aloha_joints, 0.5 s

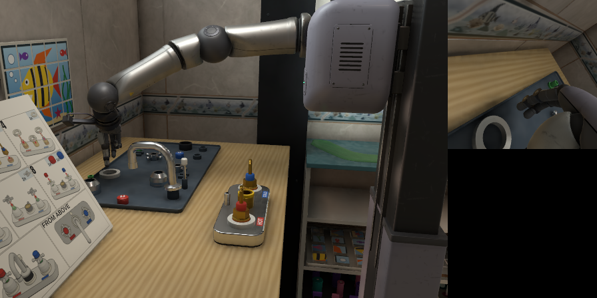R joints 89 -3 50 42 87 81 -58, 616 -63 54, 0 0 -100, 29 -96 0, 61, tips 12 2 104, 20 76 106, 5 76 105, -8 34 55. Torso joints 826. Base. Camera 145 908 396, 16 -94 -29, -99 -17 1
[1.554, -0.057, 0.875, 0.729, 1.513, 1.411, -1.014, 0.76, 0.012, 0.002, 0.104, 0.020, 0.076, 0.106, 0.005, 0.076, 0.105, -0.008, 0.034, 0.055, 0.826, 0.000, 0.000, 0.000]

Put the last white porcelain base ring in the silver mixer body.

[1.497, -0.082, 0.864, 0.662, 1.502, 1.385, -1.025, 0.76, 0.012, 0.002, 0.104, 0.020, 0.076, 0.106, 0.005, 0.076, 0.105, -0.008, 0.034, 0.055, 0.826, 0.000, 0.000, 0.000]
